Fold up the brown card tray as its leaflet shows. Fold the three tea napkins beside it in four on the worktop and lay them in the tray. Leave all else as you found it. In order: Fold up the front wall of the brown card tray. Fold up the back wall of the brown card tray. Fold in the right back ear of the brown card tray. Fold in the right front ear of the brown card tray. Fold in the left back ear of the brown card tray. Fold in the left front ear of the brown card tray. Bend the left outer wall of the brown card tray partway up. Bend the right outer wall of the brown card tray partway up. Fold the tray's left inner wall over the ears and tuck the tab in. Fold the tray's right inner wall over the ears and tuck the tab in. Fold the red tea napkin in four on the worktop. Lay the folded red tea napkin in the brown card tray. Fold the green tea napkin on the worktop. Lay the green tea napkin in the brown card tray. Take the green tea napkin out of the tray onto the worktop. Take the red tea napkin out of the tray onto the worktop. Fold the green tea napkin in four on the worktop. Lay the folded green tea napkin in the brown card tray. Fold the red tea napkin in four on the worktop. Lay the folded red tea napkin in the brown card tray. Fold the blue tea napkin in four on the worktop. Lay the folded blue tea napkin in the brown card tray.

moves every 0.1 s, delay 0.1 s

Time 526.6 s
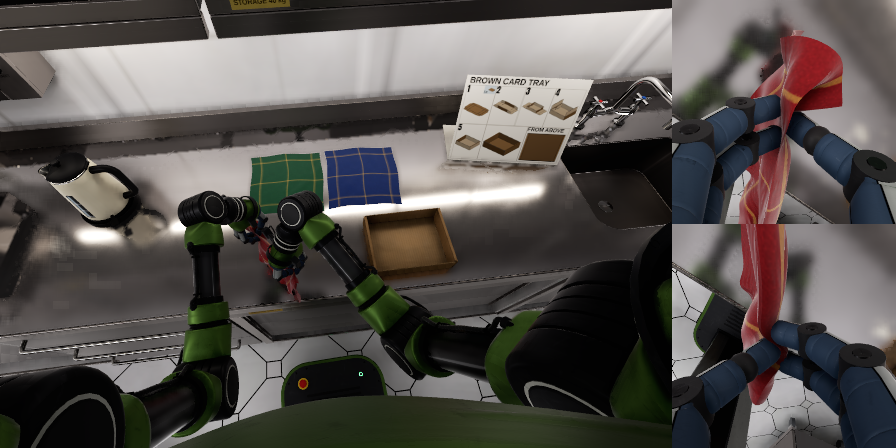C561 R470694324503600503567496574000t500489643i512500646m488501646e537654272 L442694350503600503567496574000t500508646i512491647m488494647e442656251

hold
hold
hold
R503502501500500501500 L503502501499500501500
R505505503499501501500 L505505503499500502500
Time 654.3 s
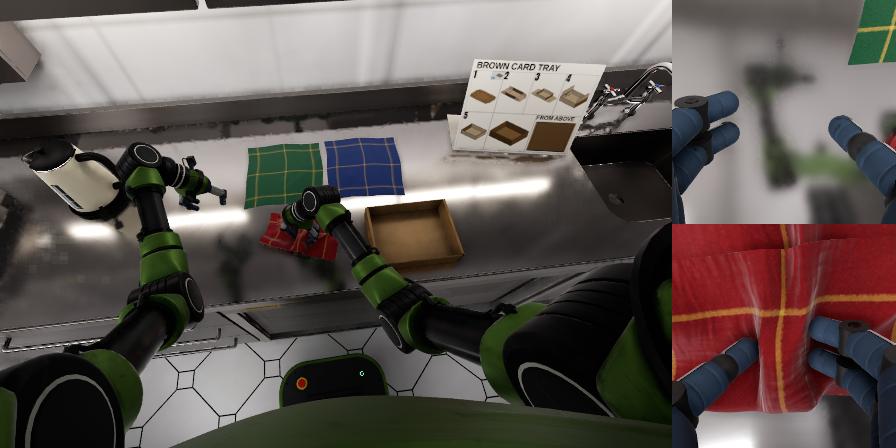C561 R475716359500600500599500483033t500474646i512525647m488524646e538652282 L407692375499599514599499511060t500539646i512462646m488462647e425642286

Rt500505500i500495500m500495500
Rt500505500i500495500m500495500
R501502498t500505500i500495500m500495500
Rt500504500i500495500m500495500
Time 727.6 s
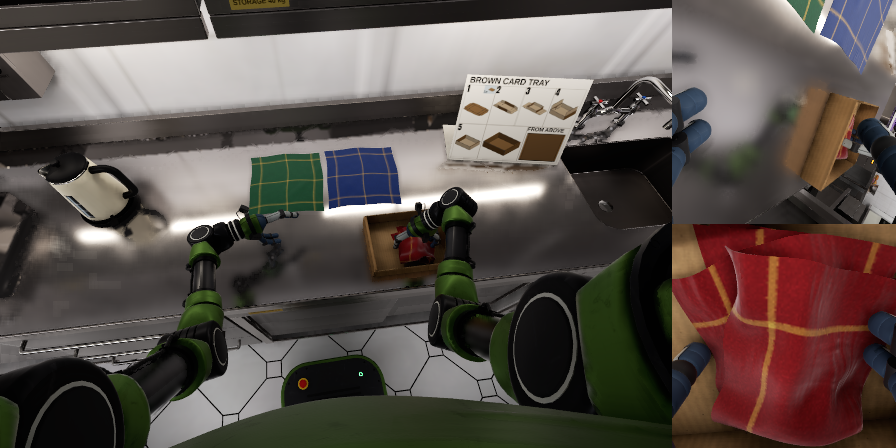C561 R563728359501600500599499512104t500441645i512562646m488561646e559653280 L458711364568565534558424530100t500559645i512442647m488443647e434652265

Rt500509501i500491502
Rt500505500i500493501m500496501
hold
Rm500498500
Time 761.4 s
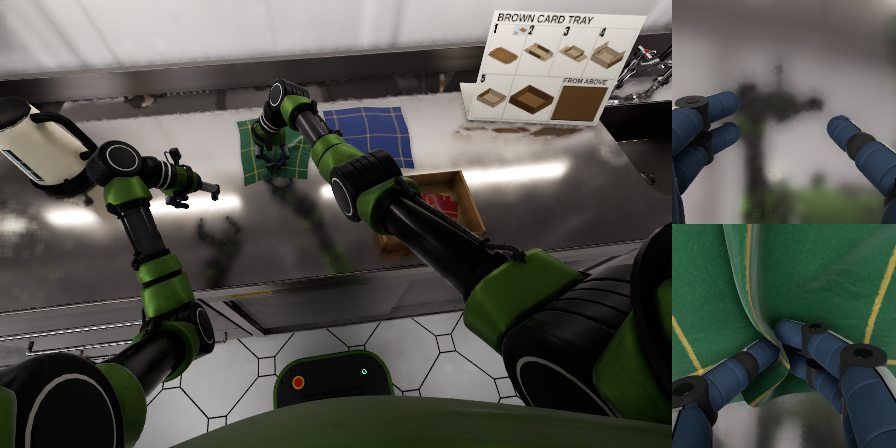C561 R452680397501600504599498510000t500489645i512502647m488503646e509608322 L406670357496597524598500518058t500538646i512463646m488463646e424650267

R503497489501499501500m500480488
R503497488t500528483m500480489
R503498488
R504498487
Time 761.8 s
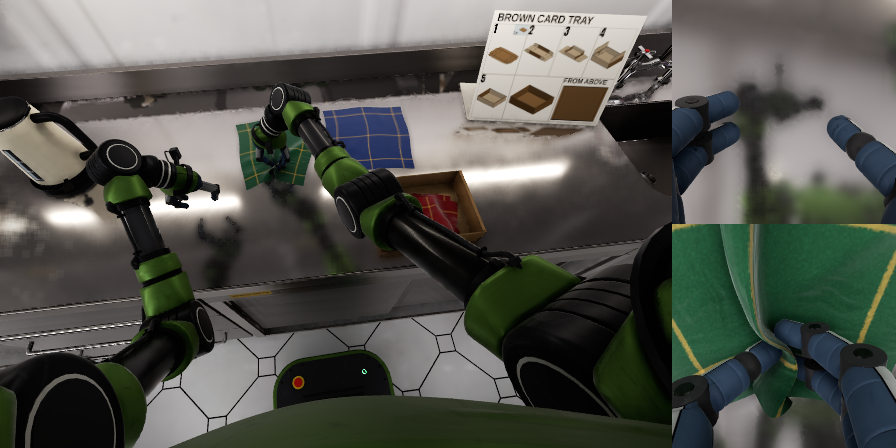C561 R452680394500600505599499511000t500490644i512502647m488502645e511616318 L406669356496597523598500518058t500538646i512463646m488463646e424650268

R504499485
R504499484 L501499500
R504499482 L502499500
R504499480 L502499501
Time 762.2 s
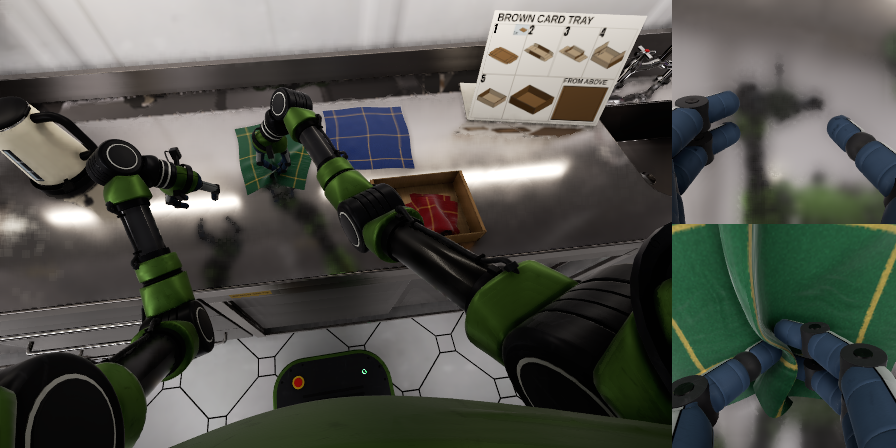C561 R453680390500600505599499511000t500490644i512502647m488502645e513622314 L406669357496597523598500518058t500538646i512463646m488463646e424650268

R505499478
R505499476 L502499501499500500500
R506499474500499500500
R506499473 L502499501
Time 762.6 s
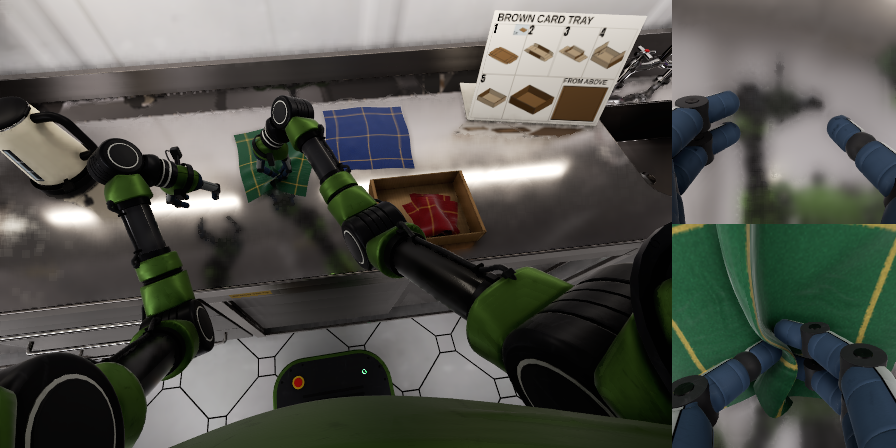C561 R454680384500600505599499511000t500490644i512502647m488502645e515628308 L407669357496597523598500518058t500538646i512463646m488463646e424650268

R507500471 L502499501
R507500469 L502498502499500500500
R507500466 L503498502
R508499465499499500500 L504498502
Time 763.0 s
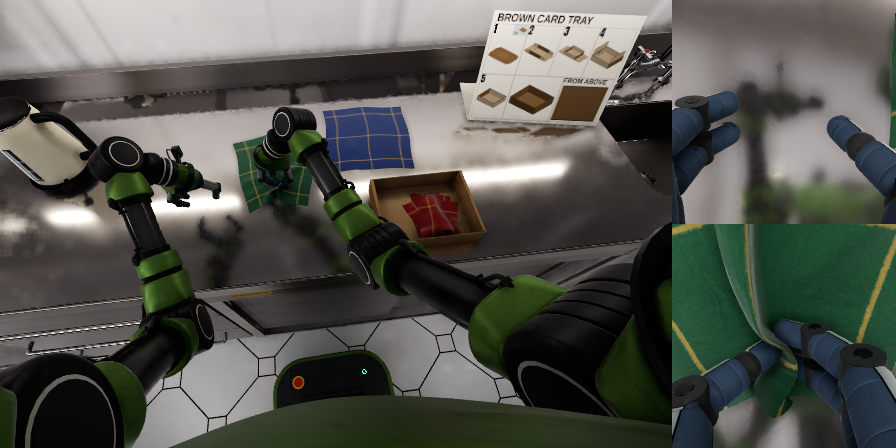C561 R456680375500600505599499512000t500490644i512502647m488502645e517635301 L407669358496597522598500518058t500538646i512463646m488463646e424649269

R508499463 L509499502499500500500
R508499463 L515499503498500499500
R508500462 L523499505497500499500
R509500462500499500500 L530498507496501499500
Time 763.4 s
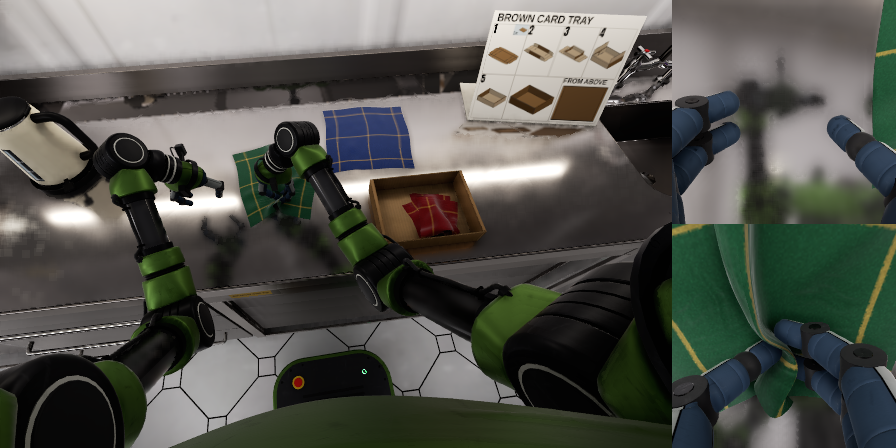C561 R458680364500600505599500512000t500490644i512502647m488502645e521642293 L410669359496598520598500518058t500538646i512463646m488463646e424649270

R509500461 L536498508496501500500
R508500462 L541498509496501500500
R508500462499499500500 L544498509495501500500
R508500464 L545497510495501499500
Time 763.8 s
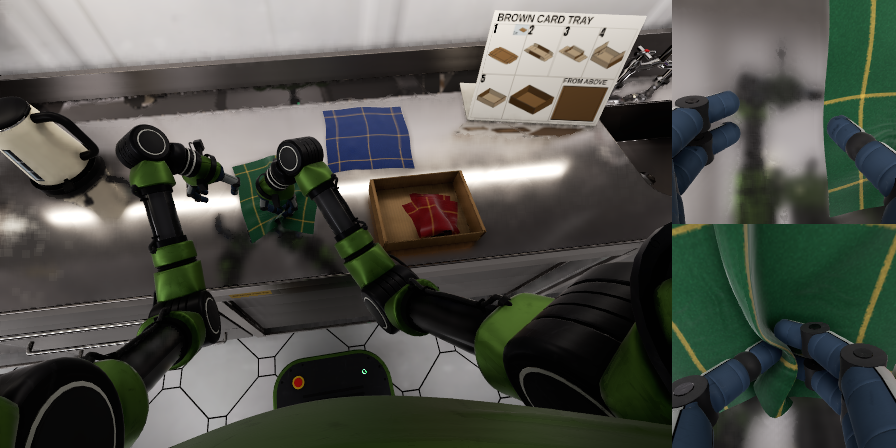C561 R460680352500600505599500513000t500490644i512502647m488502645e525648284 L420669361497599516599501517058t500538646i512463646m488463646e427648273

R508500465 L546497510495501499500
R508500466 L546498509495501499500
R508500467 L545498509496501499500
R507499468499499500500 L543498509496501499500
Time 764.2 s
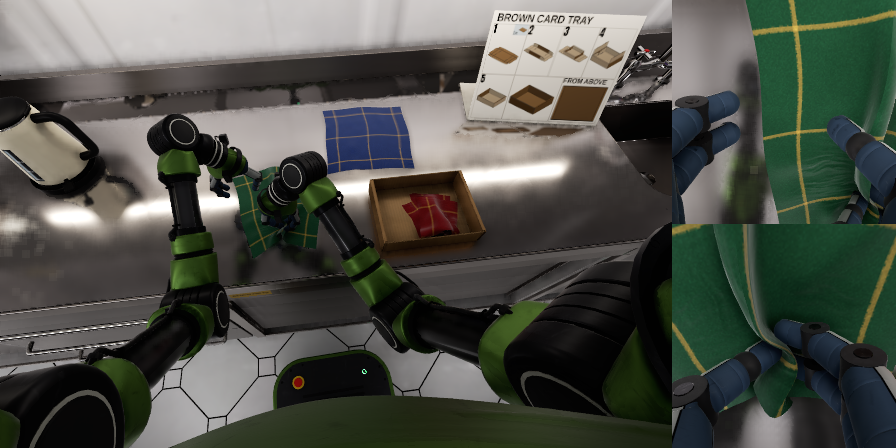C561 R462680342499600504599500514000t500490644i512502647m488502645e528652277 L434668365498599510599501516058t500538646i512463646m488463646e431647277

R506499469 L541498508496501499500
R506499470 L540498508496501499500
R506500471 L538498507496501499500
R506500473 L536498507496501499500
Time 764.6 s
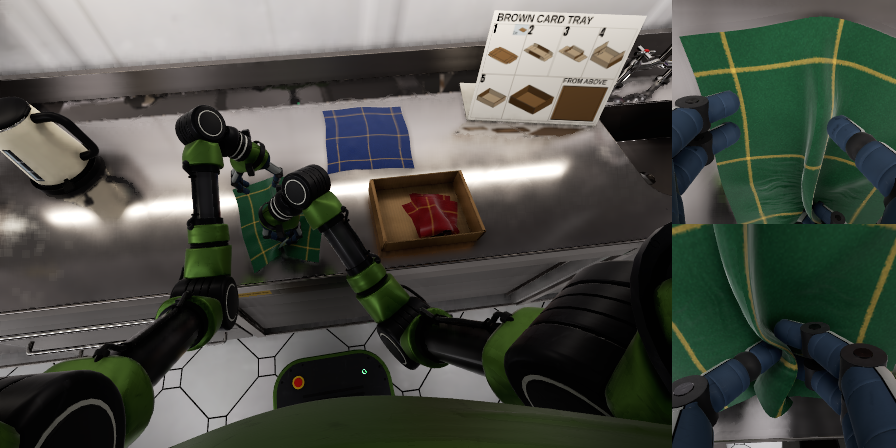C561 R464680332499600504599500514000t500490644i512502647m488502645e532654270 L447668367498600506599501515058t500538646i512463646m488463646e436645281

R504500480 L526499505
R503500488 L515499503499500500500
hold
hold
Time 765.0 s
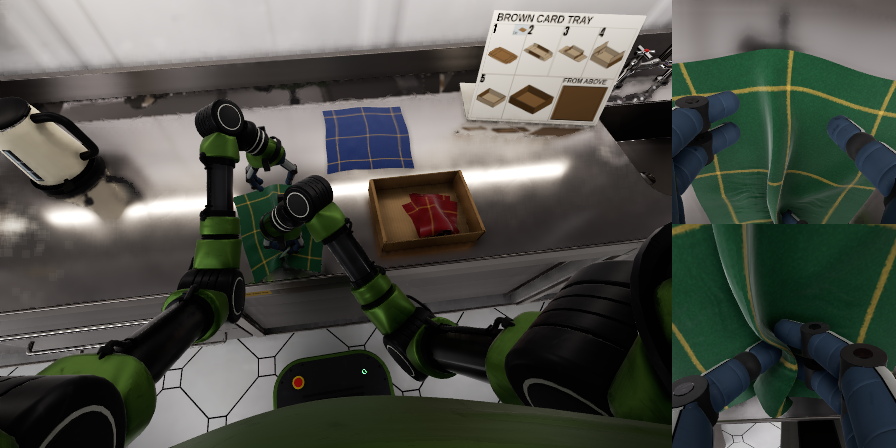C561 R465680327499600504599500515000t500490644i512502647m488502645e535656266 L454668369499600503599501514058t500538646i512463646m488463646e439643284

hold
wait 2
R500500499
L499499499
R499500499
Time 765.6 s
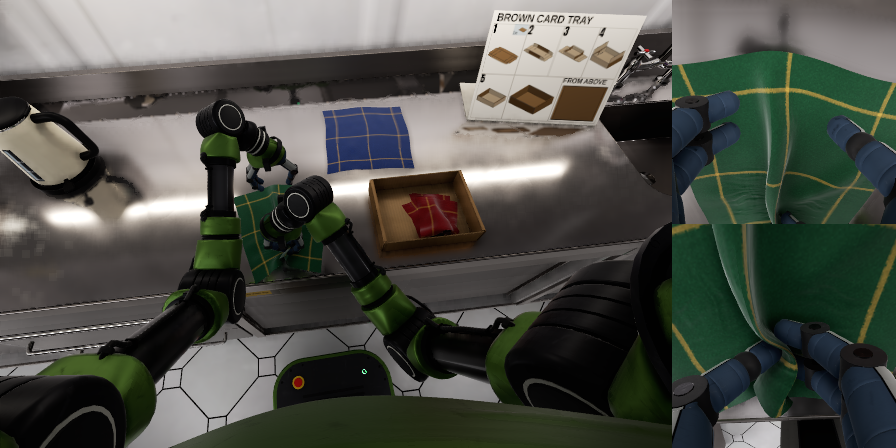C561 R465680326499600504599500515000t500490644i512502647m488502645e535656265 L455668369499600503599501515058t500538646i512463646m488463646e439643284

hold
hold
hold
L501502498
L502506498499499500500t500494499i500504500m500504500
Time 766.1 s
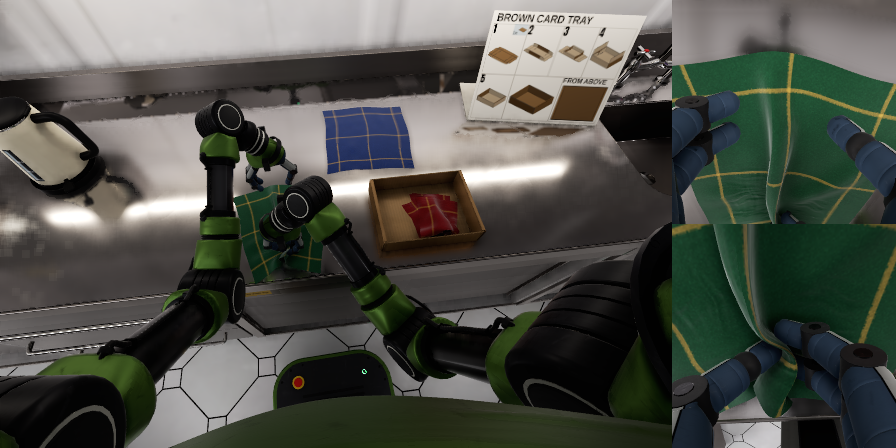C561 R465680326499600504599500515000t500490644i512502647m488502645e535656265 L454668369499600503599501515058t500538646i512463646m488463646e439643284

L502511497t500498500i500502500m500502500
L503514497499498500500t500493499i500506499m500506499
L503516497499498500500t500501500i500501500m500500501
L503517497499497500500i500499500m500499500
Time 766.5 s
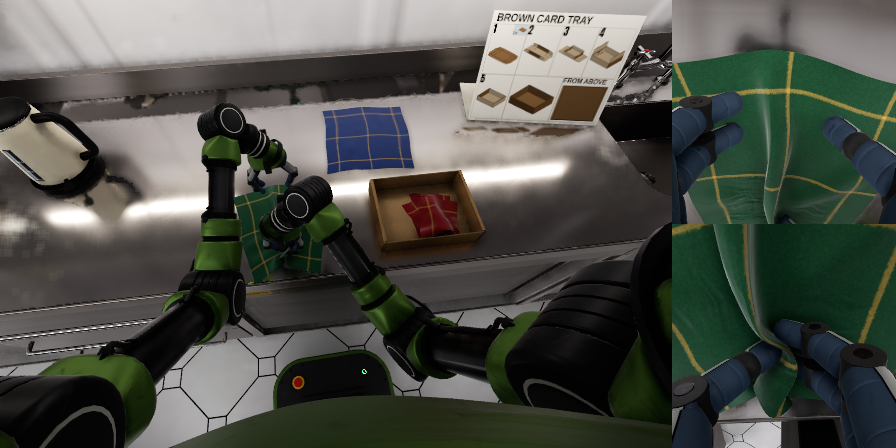C561 R465680326499600504599500515000t500490644i512502647m488502645e535656265 L455671369499600502599501516051t500534645i512466646m488466646e439644283

L503517497499497500500
L503517497499497500500
L503515497
L502513497499499500500
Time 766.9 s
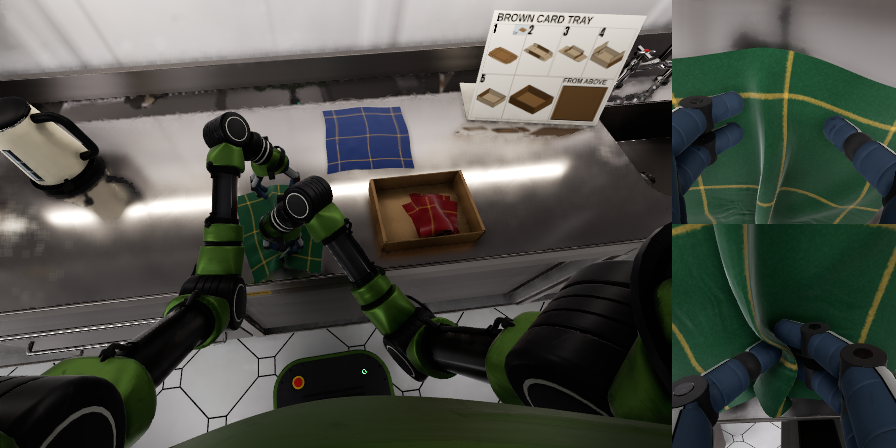C561 R465680326499600504599500515000t500490644i512502647m488502645e535656265 L456676368499600501598501519053t500536645i512465646m488465646e439645282

L502508498
hold
hold
hold
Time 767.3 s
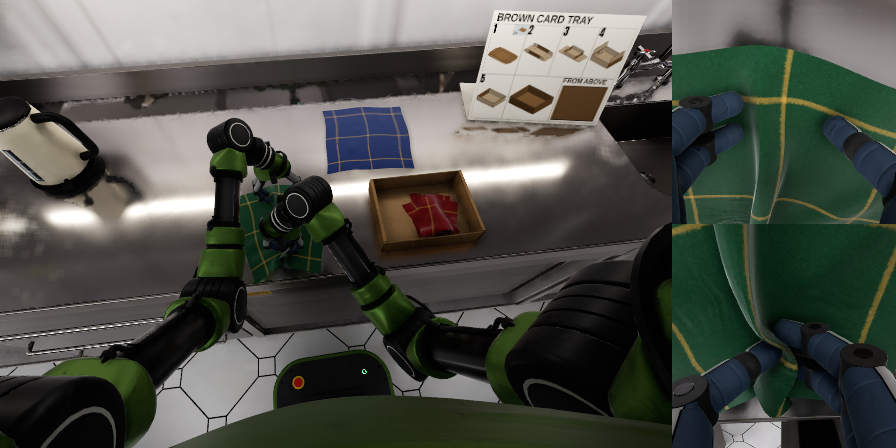C561 R465680326499600504599500515000t500490644i512502647m488502645e535656265 L456680368499600500598501519054t500536645i512465646m488465646e440645281

hold
L500501499
L500502499
L500503499
L500503499
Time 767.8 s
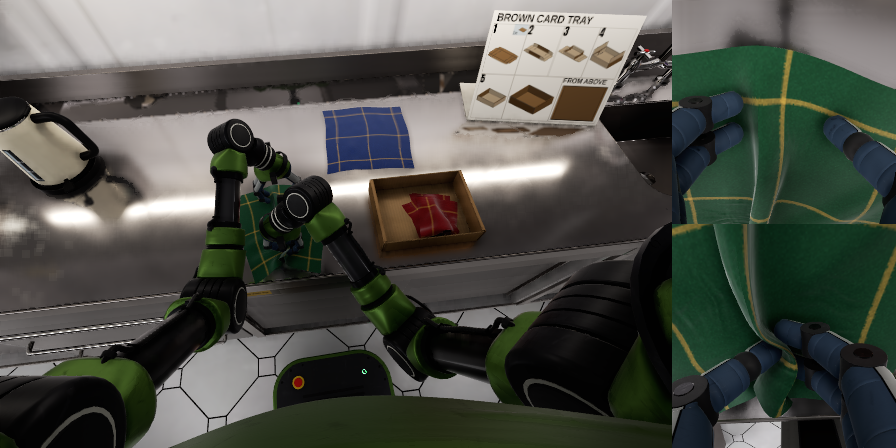C561 R465680326499600504599500515000t500490644i512502647m488502645e535656265 L456680368499600500598501519054t500536645i512465646m488465646e440645281

L500504499
L500504499
Lt500501501
hold
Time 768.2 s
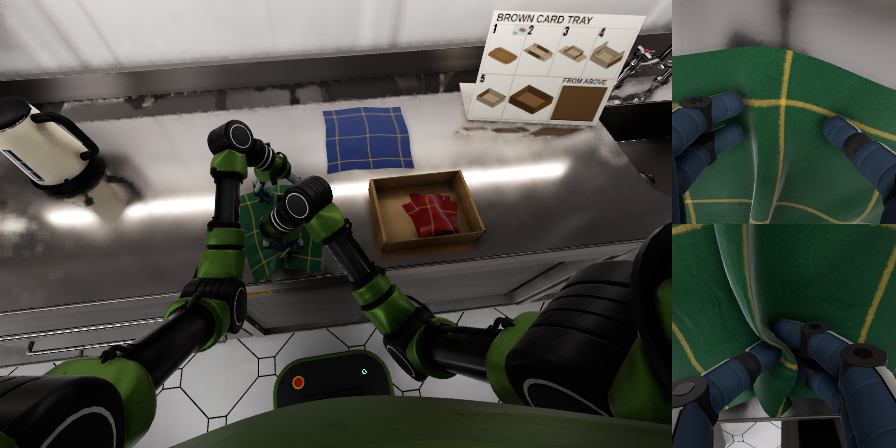C561 R465680327499600504599500515000t500490644i512502647m488502645e535656266 L456681368499600500598501519053t500536645i512465646m488465646e439645281

Li500500501
Lm500500501
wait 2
Lt500495500i500505500m500505500
L500503499
Lt500495500i500505500m500505500
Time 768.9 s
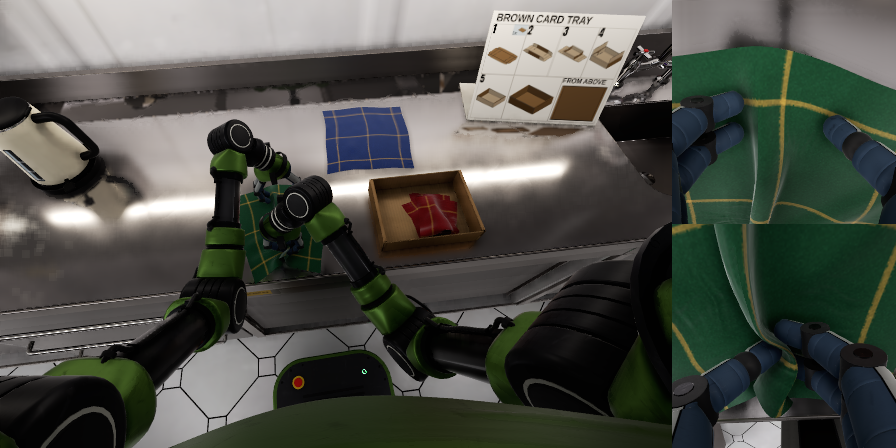C561 R465680327499600504599500515000t500490644i512502647m488502645e535656266 L456681368499600500598501519052t500535645i512466647m488466647e439645281

L500502498t500495500i500505500m500505500
Lt500495500i500505500m500505500
Lt500495500i500505500m500505500
Lt500496500i500505500m500505500
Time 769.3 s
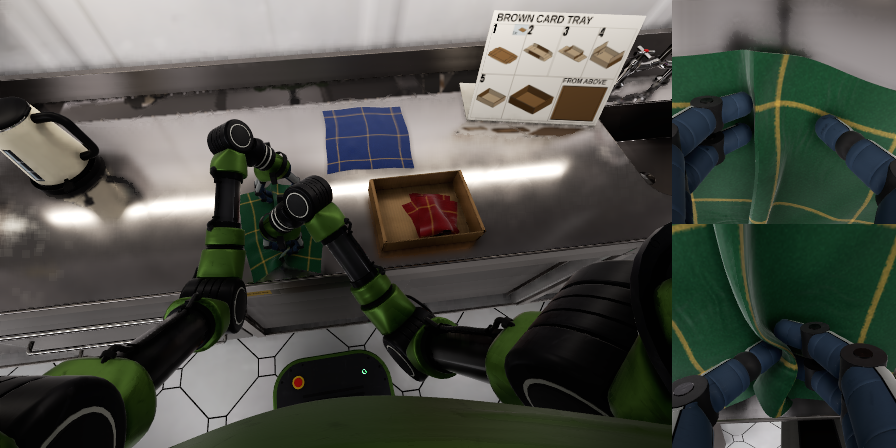C561 R465680327499600504599500515000t500490644i512502647m488502645e535656266 L456680368499600500598501519040t500529645i512472647m488472647e439645281

L500503498t500496500i500505500m500505500
Lt500496500i500505500m500505500
Lt500496500i500505500m500505500
L500502499t500496500i500505500m500505500
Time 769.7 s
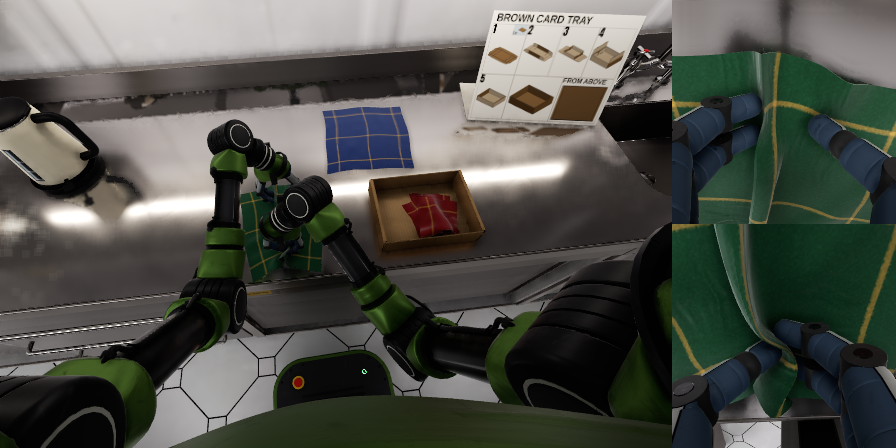C561 R465680327499600504599500515000t500490644i512502647m488502645e535656266 L456681368499600500598501519030t500525645i512478646m488477647e439645281

Lt500496500i500505500m500505500
Li500505500m500505500
L500503499t500496500i500505500m500505500
Li500505500m500505500
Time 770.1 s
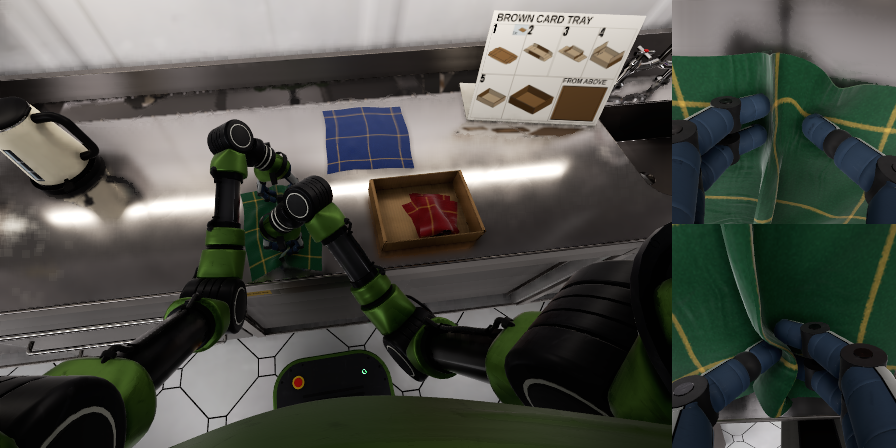C561 R465680327499600504599500515000t500490644i512502647m488502645e535656266 L456681368499600500598501519021t500521645i512483646m488482647e439645281

Lt500496501i500505500m500505500
L501502498i500505500m500505500
Lt500496500i500505500m500505500
L500503498t500496500i500505500m500505500
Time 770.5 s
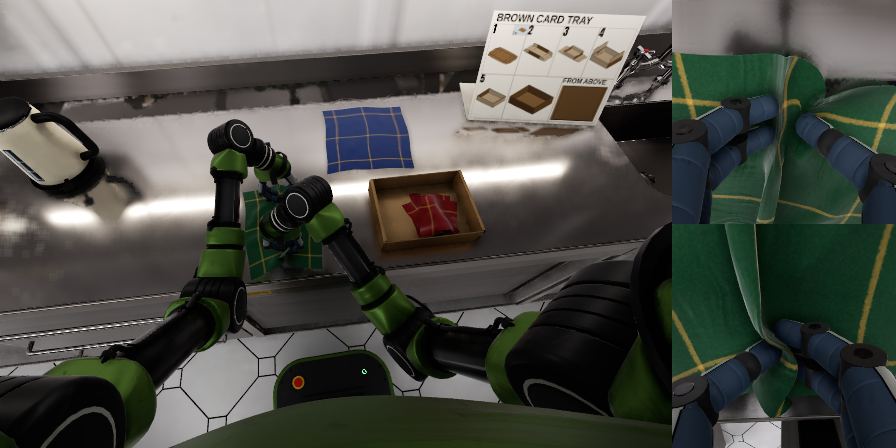C561 R465680327499600504599500515000t500490644i512502647m488502645e535656266 L456680368499600500598501519011t500516645i512489647m488487647e439645281

Lt500496500i500505500m500505500
Lt500496500i500505500m500505500
Lt500495500i500506500m500506500
L500502499t500495500i500506500m500506500
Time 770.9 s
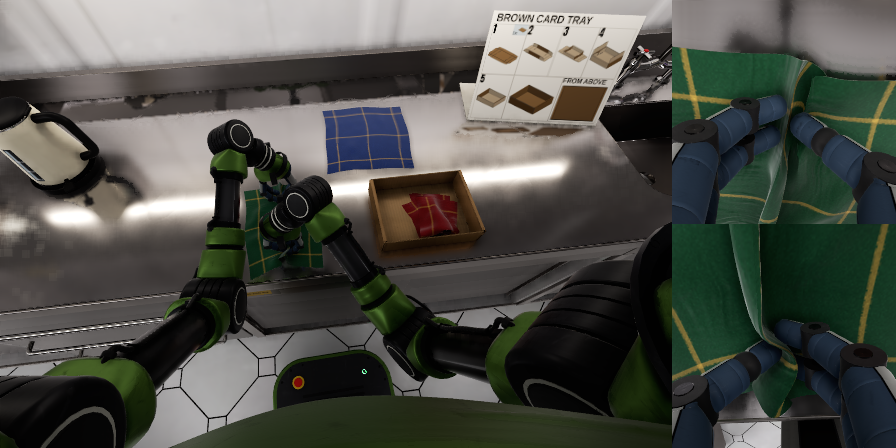C561 R465680327499600504599500515000t500490644i512502647m488502645e535656266 L456680368499600500598501519003t500513645i512494647m488491647e439645281

Lt500501500m500507500
Lt500498499i500503499m500503499
Lt500486494i500511495m500511495
Lt500474487i500519489m500518489
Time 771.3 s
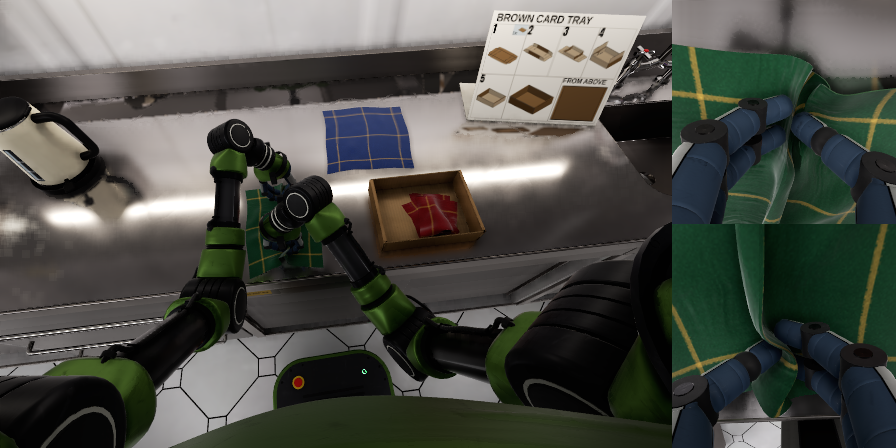C561 R465680327499600504599500515000t500490644i512502647m488502645e535656266 L456680368499600500598501519000t500514646i512497648m488495648e439645281

Lt500469481i500524485m500524486
hold
Li500523486
Lt500472483m500522487
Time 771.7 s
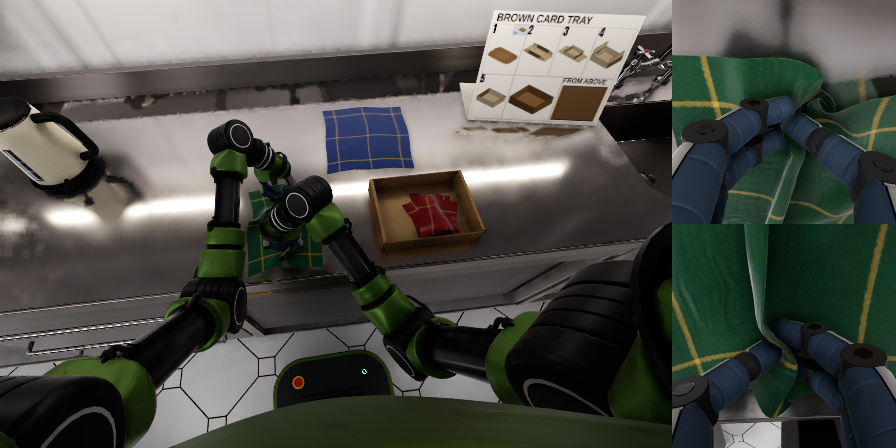C561 R465680327499600504599500515000t500490644i512502647m488502645e535656266 L456681368499600500598501519000t500510645i512499646m488497646e439645281

L501502499
hold
hold
L500503499
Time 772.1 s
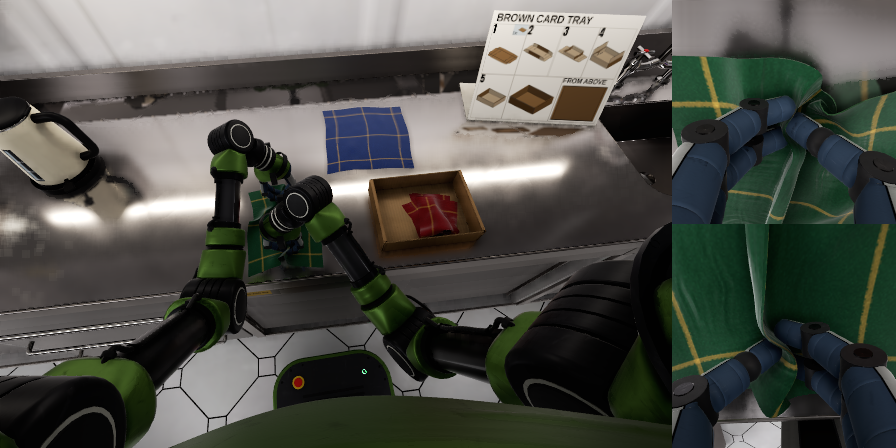C561 R465680327499600504599500515000t500490644i512502647m488502645e535656266 L456681368499600500598501519000t500510645i512499646m488497646e439645281

hold
L500502499
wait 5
L500503499
hold
L500502499
hold
hold
hold
hold
L500503499
hold
hold
R500499500 L500501499
R500494500e499494501 L500496499e500494501
R500486500e499487501 L500489499e500486501
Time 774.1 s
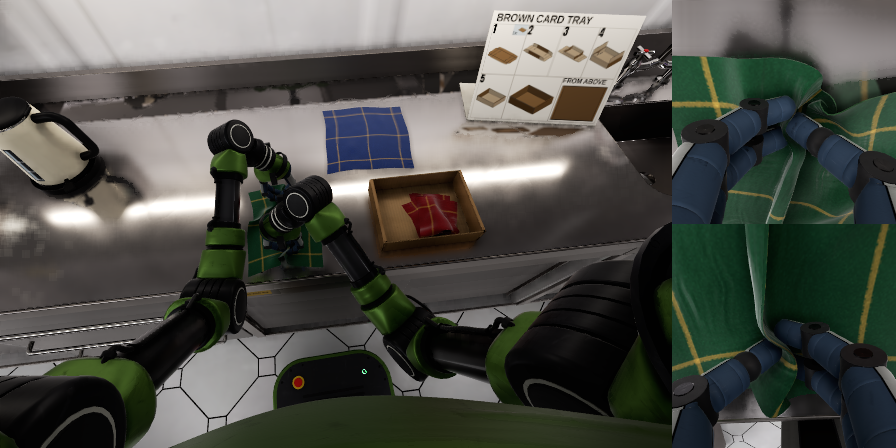C561 R465680327499600504599500515000t500490644i512502647m488502645e535656266 L456681368499600500598501519000t500510645i512499646m488497646e439645281

R500477499e499478501 L500479499e500478501
R501469498e499473502 L501470499e500472502
R501466498e498471502 L501466499e500470502
R501466498e498470503 L501465499e500470503
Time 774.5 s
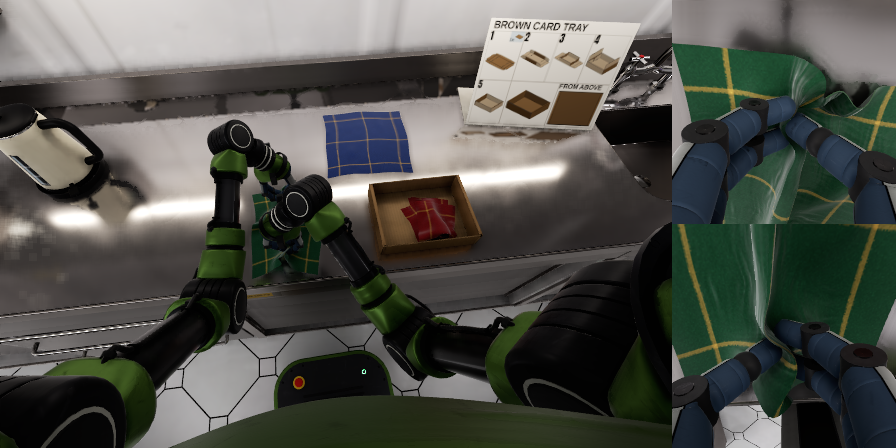C561 R468675325499600504599500515000t500491644i512502647m488502645e537653264 L459676366499600500598501519000t500509644i512499646m488498646e442643279

R501470499e499471502 L501469499e500470502
R500471499e499471501 L500470499e500470501
R500472499e499471501 L500471499e500470501
R500471499e499471501 L500471499e500470501
